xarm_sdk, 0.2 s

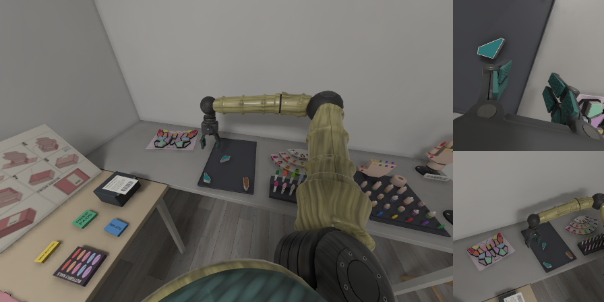R 715 -415 873, -4 6 -100, 75 66 1, 72. Base. Head -39 39. Camera 118 -55 1389, 61 -49 -62, -62 -78 0
arm.set_servo_cartesian([714.7, -415.0, 872.8, 179.3, -4.4, 131.6])
arm.set_gripper_position(548)
base.move(0.0, 0.0, 0.0)
head.move(-38.5, 38.6)

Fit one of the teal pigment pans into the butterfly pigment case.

arm.set_servo_cartesian([663.3, -430.8, 870.2, 180.2, -2.4, 146.1])
head.move(-38.4, 38.6)
